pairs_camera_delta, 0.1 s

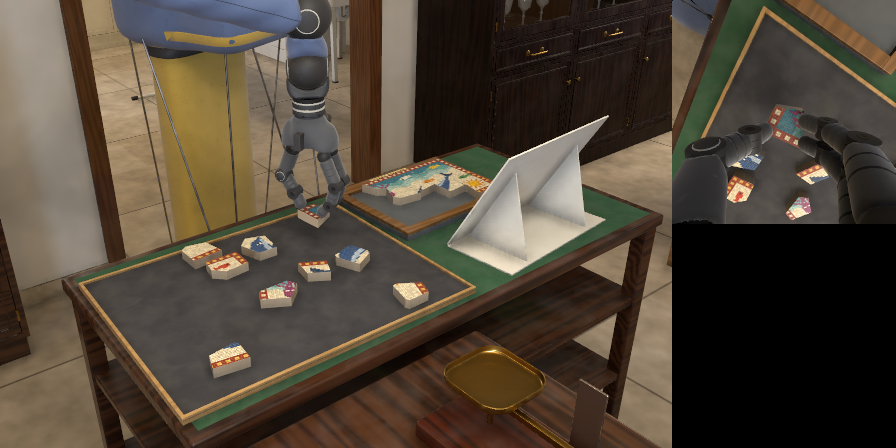R -47 -44 1433, 2 89 45, 90 19 -40, 32, tips 0 -26 177, 15 27 179, -15 30 177. Camera 710, -2 -89 -46

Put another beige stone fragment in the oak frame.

position x=+29 y=-24 z=+45 rotation rx=+0.6 ry=+0.8 rz=+0.5 grip=-15 thumb thumb_x=+0 thumb_y=+12 thumb_z=-4 index index_x=+0 index_y=-10 index_z=-3 middle middle_x=+0 middle_y=-7 middle_z=-2
